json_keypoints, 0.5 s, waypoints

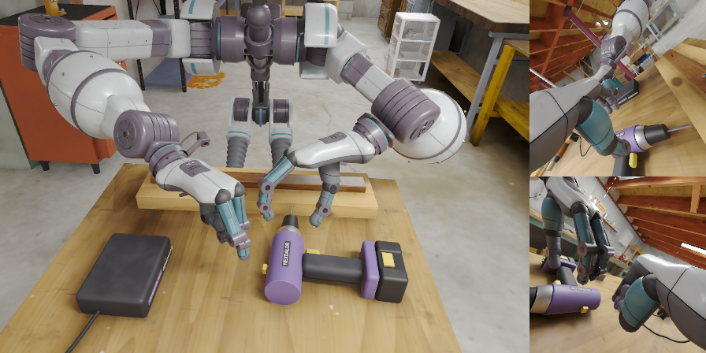R 946 13 101, 39 38 -84, 59 59 55, 0, tips 30 55 100, 26 61 154, 9 54 93. L 854 99 110, 30 -29 -91, -21 91 -35, 76, tips 21 -10 153, 30 -106 155, 6 -106 155. Camera 1368 59 525, -83 -2 -56, -4 100 3
{"right": {"points": [898.8, -33.2, 201.0, 940.1, 7.1, 95.3, 951.9, 18.9, 106.3], "thumb": [29.8, 54.5, 100.0], "index": [25.7, 60.5, 153.9], "middle": [8.6, 54.3, 92.9]}, "left": {"points": [818.4, 132.9, 219.2, 844.2, 142.2, 92.9, 863.9, 55.0, 126.7], "thumb": [21.5, -10.0, 153.2], "index": [29.7, -105.8, 154.8], "middle": [6.0, -106.1, 154.5]}}

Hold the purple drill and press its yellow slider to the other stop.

{"right": {"points": [895.5, -27.9, 186.2, 936.8, 12.4, 80.5, 948.6, 24.2, 91.5], "thumb": [29.7, 54.8, 100.0], "index": [25.6, 59.1, 153.0], "middle": [8.8, 54.3, 93.1]}, "left": {"points": [814.1, 131.1, 184.5, 839.8, 140.2, 58.3, 858.9, 53.0, 92.0], "thumb": [21.1, -9.6, 153.2], "index": [29.7, -106.4, 154.4], "middle": [5.9, -106.5, 154.4]}}
